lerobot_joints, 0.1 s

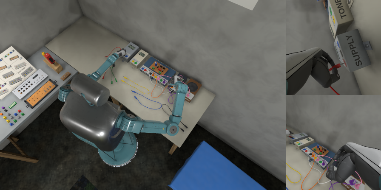R joints 39 57 -11 97 79 -75 25, 521 -347 264, -1 50 -87, 100 1 0, 10, tips 18 29 107, 18 65 108, 7 44 74. L joints 48 6 -18 47 -11 -17 -40, 755 254 107, 72 55 -42, -65 76 -10, 1, tips 19 -35 106, 20 -56 108, 7 -45 62. Torso joints 375. Base. Camera -206 -509 1527, 38 22 -90, 44 -90 -3
{"right_j1.pos": 39.5, "right_j2.pos": 56.8, "right_j3.pos": -10.7, "right_j4.pos": 96.8, "right_j5.pos": 78.6, "right_j6.pos": -75.4, "right_j7.pos": 24.8, "right_grip.pos": 10, "right_thumb_x.pos": 17.5, "right_thumb_y.pos": 29.4, "right_thumb_z.pos": 107.0, "right_index_x.pos": 17.5, "right_index_y.pos": 64.5, "right_index_z.pos": 107.7, "right_middle_x.pos": 6.7, "right_middle_y.pos": 43.6, "right_middle_z.pos": 73.7, "left_j1.pos": 48.5, "left_j2.pos": 6.3, "left_j3.pos": -18.3, "left_j4.pos": 47.1, "left_j5.pos": -11.1, "left_j6.pos": -16.8, "left_j7.pos": -39.9, "left_grip.pos": 1, "left_thumb_x.pos": 18.7, "left_thumb_y.pos": -35.0, "left_thumb_z.pos": 106.3, "left_index_x.pos": 19.5, "left_index_y.pos": -55.9, "left_index_z.pos": 108.0, "left_middle_x.pos": 6.6, "left_middle_y.pos": -45.2, "left_middle_z.pos": 61.9, "t1.pos": 374.8, "forward.pos": 0.0, "left.pos": 0.0, "turn_left.pos": 0.0}

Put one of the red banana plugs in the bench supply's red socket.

{"right_j1.pos": 39.5, "right_j2.pos": 56.8, "right_j3.pos": -10.7, "right_j4.pos": 96.7, "right_j5.pos": 78.6, "right_j6.pos": -75.5, "right_j7.pos": 24.7, "right_grip.pos": 10, "right_thumb_x.pos": 17.5, "right_thumb_y.pos": 29.6, "right_thumb_z.pos": 106.9, "right_index_x.pos": 17.4, "right_index_y.pos": 64.9, "right_index_z.pos": 107.6, "right_middle_x.pos": 6.6, "right_middle_y.pos": 43.6, "right_middle_z.pos": 73.8, "left_j1.pos": 48.5, "left_j2.pos": 6.3, "left_j3.pos": -18.3, "left_j4.pos": 47.1, "left_j5.pos": -11.1, "left_j6.pos": -16.8, "left_j7.pos": -40.0, "left_grip.pos": 0, "left_thumb_x.pos": 18.8, "left_thumb_y.pos": -41.6, "left_thumb_z.pos": 103.1, "left_index_x.pos": 20.6, "left_index_y.pos": -48.9, "left_index_z.pos": 103.8, "left_middle_x.pos": 6.6, "left_middle_y.pos": -45.3, "left_middle_z.pos": 62.3, "t1.pos": 374.8, "forward.pos": -0.1, "left.pos": -0.1, "turn_left.pos": 0.0}
